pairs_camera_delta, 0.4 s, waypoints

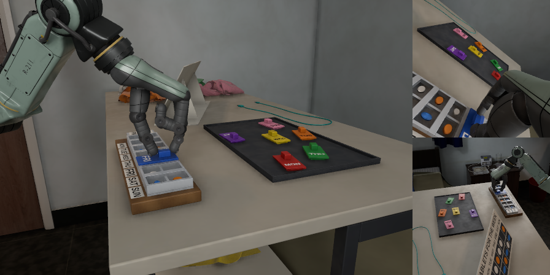R -77 14 546, 2 96 28, 96 -10 28, 9, tips 19 36 149, 21 75 150, 8 54 76, -14 52 68. Base. Camera 230, -3 -96 -29

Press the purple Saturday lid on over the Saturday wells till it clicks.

position x=+15 y=-25 z=+13 rotation rx=+0.3 ry=+9.3 rz=+2.7 grip=+7 thumb thumb_x=+0 thumb_y=-5 thumb_z=+0 index index_x=-1 index_y=+5 index_z=+0 middle middle_x=+0 middle_y=-2 middle_z=+7 ring ring_x=+0 ring_y=-2 ring_z=+7 | base forward=+0 left=+0 turn_left=+0.0
